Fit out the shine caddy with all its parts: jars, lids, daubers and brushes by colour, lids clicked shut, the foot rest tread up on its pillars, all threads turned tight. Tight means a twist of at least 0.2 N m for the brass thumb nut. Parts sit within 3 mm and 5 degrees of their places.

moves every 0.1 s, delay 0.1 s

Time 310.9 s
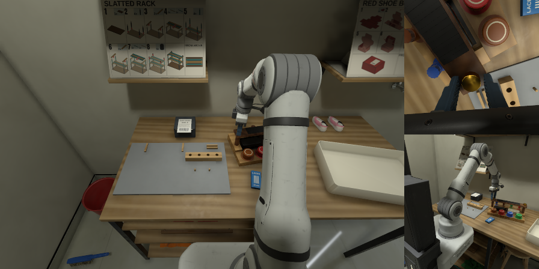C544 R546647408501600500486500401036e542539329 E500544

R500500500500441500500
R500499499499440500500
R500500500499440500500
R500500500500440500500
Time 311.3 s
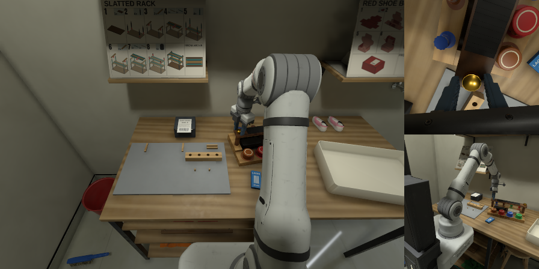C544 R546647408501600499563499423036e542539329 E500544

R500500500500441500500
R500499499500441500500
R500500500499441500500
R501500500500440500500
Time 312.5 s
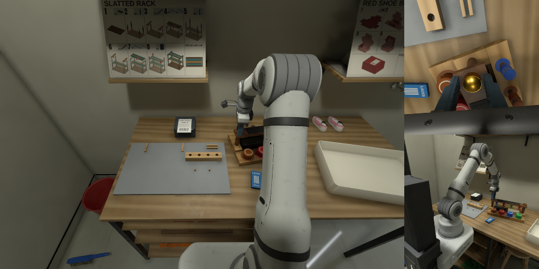C544 R546647408500600500497500600036e542539329 E500544

R500499500500463500500
hold
R500500500
R500500500500500500479
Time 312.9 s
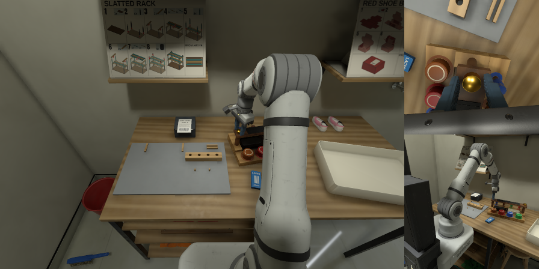C544 R546647408500600500456500590036e542539329 E500544

hold
hold
hold
hold
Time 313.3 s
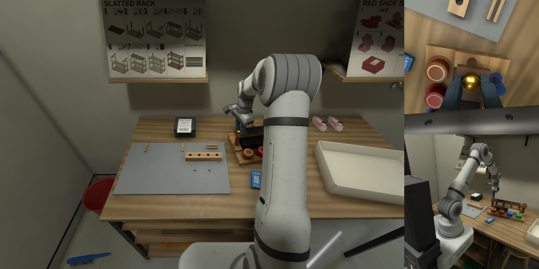C544 R546647408500600500456501590027e542539329 E500544

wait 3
R500500500500522500500
R500500500500544500500
R500500500500556500500
R500500500500556500500
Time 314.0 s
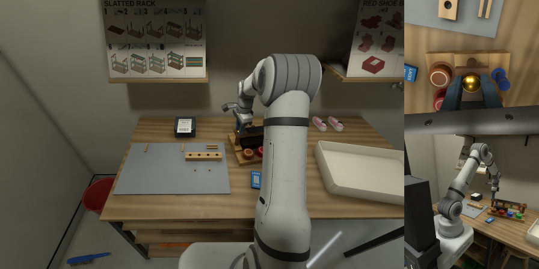C544 R546647408500600500483500599026e542539329 E500544

R500500499500556500500
R500500499500556500500
R500500499500557500500
R500500499500557500500
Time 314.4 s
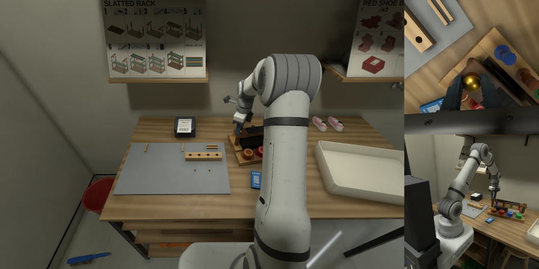C544 R546647408500600500557500582026e542539329 E500544

R500500499500557500500
R500500499500556500500
R500500499500556500500
R499500499500556500500
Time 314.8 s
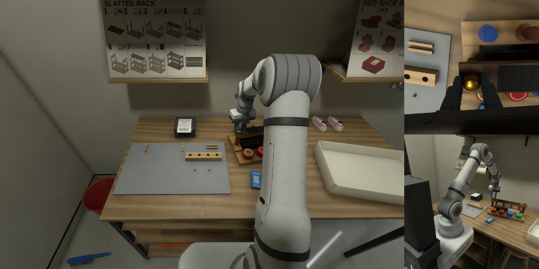C544 R546647408500600500599500517026e542539329 E500544

R499500499500557500500
R499500499500557500500
R499500499500557500500
R499500499500553500500
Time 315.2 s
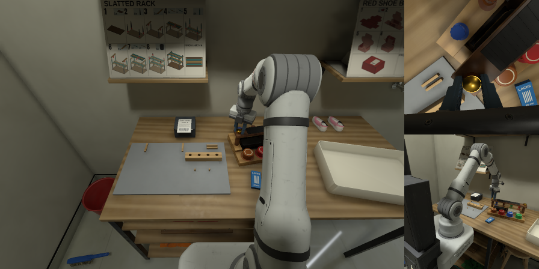C544 R546647408500600500582500442026e542539329 E500544

R499500499500539500500
R499500499500524500500
R499500499500515500500
R499500499500513500500
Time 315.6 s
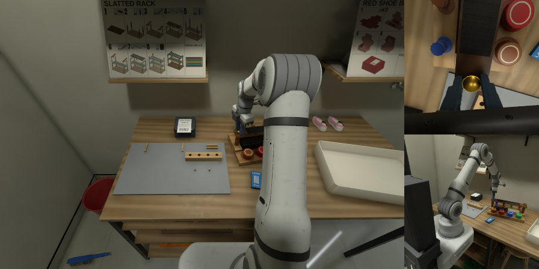C544 R546647408500600500538500408026e542539329 E500544

R499500499500512500500
R499500499500512500500
R499500499500512500500
R499500499500512500500
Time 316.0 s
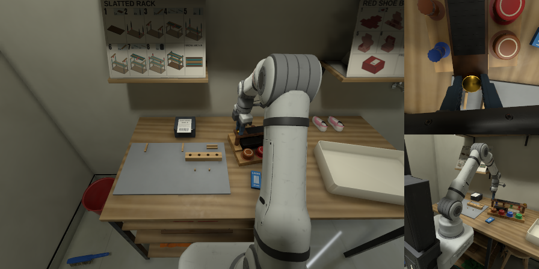C544 R546647408500600500521500402026e542539329 E500544

R499500499500513500500
R499500499500513500500
R499500499500510500500
R500500500500499500500
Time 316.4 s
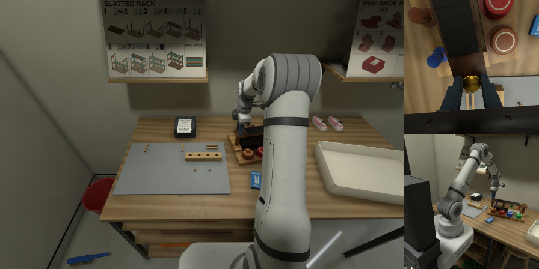C544 R546647408501600500505500400027e542539329 E500544

hold
hold
hold
hold
R500500500500499500514
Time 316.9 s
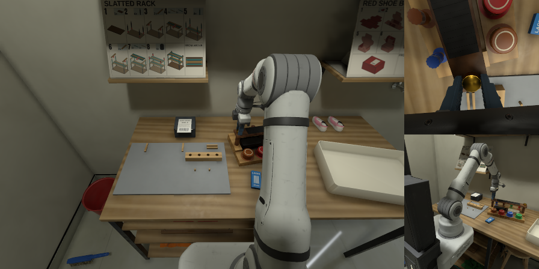C544 R546647408501600500505500400027e542539329 E500544

hold
hold
hold
hold
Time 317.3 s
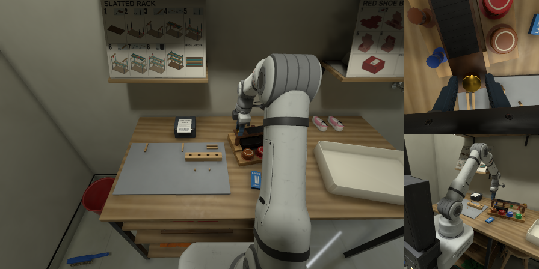C544 R546647408501600500506500400041e542539329 E500544

hold
R500491500
R500482498500498500500
R500472492500491500500
R499468484500482500529
R499472480500473500500
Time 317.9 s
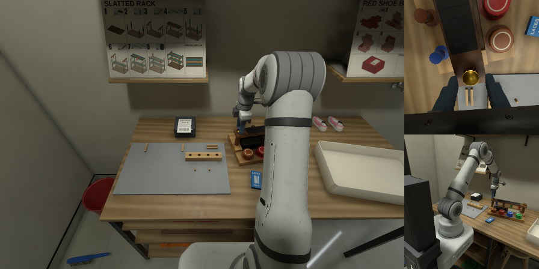C544 R546641407501600500511500401041e542536326 E500544

R498480477500468500500
R499487478499465500500
R499489480499465500500
R499491481500465500500
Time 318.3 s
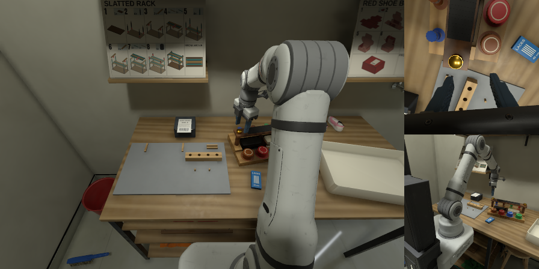C544 R545632398501600500550500413058e541529317 E500544

R499492480500465500500
R499493479500464500500
R499493479499464500500
R498493479499465500500
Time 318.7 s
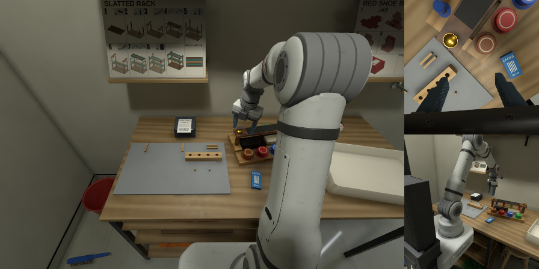C544 R545629390500600500585500448070e541525309 E500544

R498493479500468500500
R499494482500475500500
R500496486500484500500
R500498493499492500500
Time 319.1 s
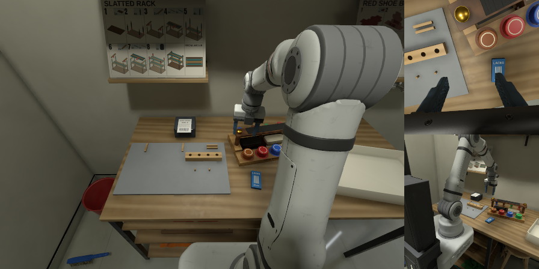C544 R544626382500600500599500489070e541521302 E500544

hold
hold
hold
R500500500
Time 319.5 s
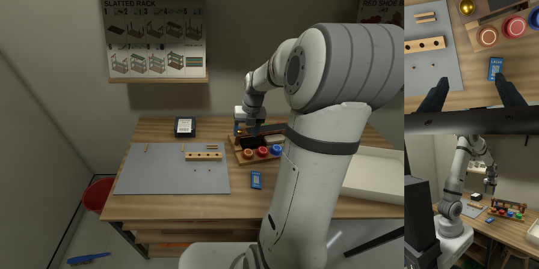C544 R544626380500600499600500496070e541521300 E500544

hold
hold
hold
hold
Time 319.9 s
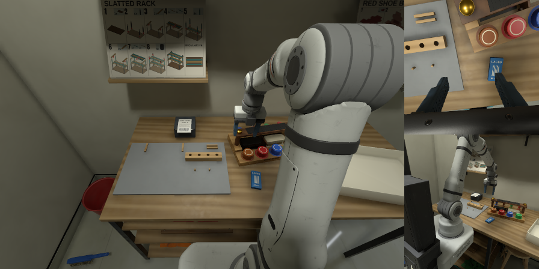C544 R544626380500600499600500496070e541521300 E500544

hold
hold
hold
hold
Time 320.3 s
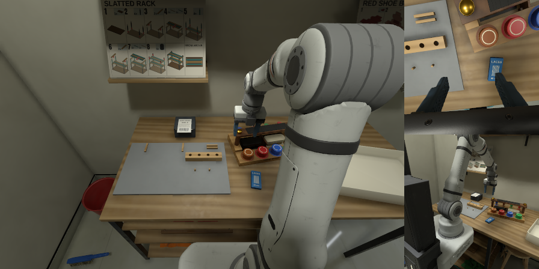C544 R544626380500600499600500496070e541521300 E500544

done
